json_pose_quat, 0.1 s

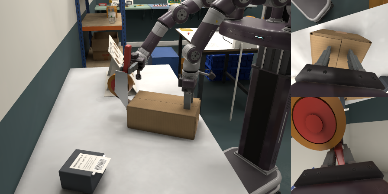R 709 -176 1010, 77 64 -3, -64 77 -9, 27. L 524 42 886, 0 0 -100, 77 64 0, 53. Base. Camera 1206 797 1397, -47 -77 -43, -85 52 -1
{"right": {"position": [0.709, -0.176, 1.010], "rotation": [0.667, -0.273, 0.662, 0.207], "gripper": 0.027}, "left": {"position": [0.524, 0.042, 0.886], "rotation": [0.002, -0.426, -0.905, -0.001], "gripper": 0.053}, "base": [0.000, 0.000, 0.000]}

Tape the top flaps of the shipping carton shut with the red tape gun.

{"right": {"position": [0.698, -0.162, 1.009], "rotation": [0.662, -0.264, 0.666, 0.221], "gripper": 0.000}, "left": {"position": [0.523, 0.042, 0.878], "rotation": [0.005, -0.426, -0.905, 0.001], "gripper": 0.054}}
